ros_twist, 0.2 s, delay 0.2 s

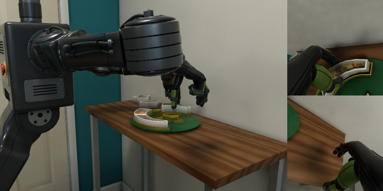R 399 -307 172, -1 1 -100, 98 -17 -1, 78, tips 15 0 125, 24 93 126, 7 93 126, -10 41 66, -21 39 60. L 662 66 50, 0 -1 -100, -81 -58 1, 30, tips 16 -22 124, 24 -67 126, 7 -68 125, -11 -43 55, -22 -42 51. Base. Camera -138 -883 360, 53 82 -21, 84 -55 0

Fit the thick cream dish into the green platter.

right_twist: {linear: {x: 0.000, y: 0.000, z: 0.000}, angular: {x: 0.00, y: 0.00, z: 0.00}}
right_gripper: {position: 0.078}
right_thumb: {thumb_x: 0.000, thumb_y: 0.000, thumb_z: 0.000}
right_index: {index_x: 0.000, index_y: 0.000, index_z: 0.000}
right_middle: {middle_x: 0.000, middle_y: 0.000, middle_z: 0.000}
right_ring: {ring_x: 0.000, ring_y: 0.000, ring_z: 0.000}
right_little: {little_x: 0.000, little_y: 0.000, little_z: 0.000}
left_twist: {linear: {x: -0.001, y: 0.000, z: -0.020}, angular: {x: 0.00, y: 0.00, z: 0.00}}
left_gripper: {position: 0.016}
left_thumb: {thumb_x: 0.000, thumb_y: 0.000, thumb_z: 0.000}
left_index: {index_x: 0.000, index_y: 0.000, index_z: 0.000}
left_middle: {middle_x: 0.000, middle_y: 0.000, middle_z: 0.000}
left_ring: {ring_x: 0.000, ring_y: 0.000, ring_z: 0.000}
left_little: {little_x: 0.000, little_y: 0.000, little_z: 0.000}
cmd_vel: {linear: {x: 0.000, y: 0.000}, angular: {z: 0.00}}
